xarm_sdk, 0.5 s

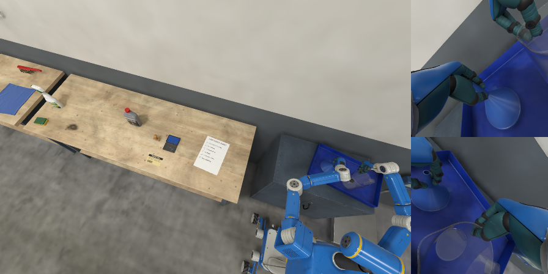R 694 -255 124, -33 0 -94, 94 1 -33, 0, tips 16 38 124, 21 52 126, 4 52 126. L 709 -93 99, 23 -4 -97, -96 17 -23, 9, tips 16 -36 124, 22 -60 126, 4 -60 125. Base. Camera -27 711 1477, 42 14 -90, 32 -95 0
right.set_servo_cartesian([694.3, -255.3, 123.7, -160.7, -0.2, 90.2])
right.set_gripper_position(0)
right.move_thumb(15.5, 37.9, 124.5)
right.move_index(21.4, 51.9, 126.0)
right.move_middle(4.4, 51.7, 125.5)
left.set_servo_cartesian([708.9, -93.5, 99.4, -166.4, -0.2, -100.0])
left.set_gripper_position(80)
left.move_thumb(15.5, -35.8, 124.3)
left.move_index(22.0, -59.9, 125.5)
left.move_middle(3.6, -59.9, 125.1)
base.move(0.0, 0.0, 0.0)

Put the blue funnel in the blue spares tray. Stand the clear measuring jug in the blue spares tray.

right.set_servo_cartesian([694.6, -255.7, 124.0, -160.5, -0.2, 90.2])
right.set_gripper_position(35)
right.move_thumb(15.4, 33.0, 124.8)
right.move_index(21.1, 56.3, 126.0)
right.move_middle(4.4, 56.8, 125.6)
left.set_servo_cartesian([710.3, -93.6, 99.7, -166.6, -0.2, -99.9])
left.set_gripper_position(146)
left.move_thumb(15.3, -30.7, 124.7)
left.move_index(21.8, -64.5, 126.0)
left.move_middle(3.4, -64.9, 125.1)
base.move(0.1, 0.0, 0.0)
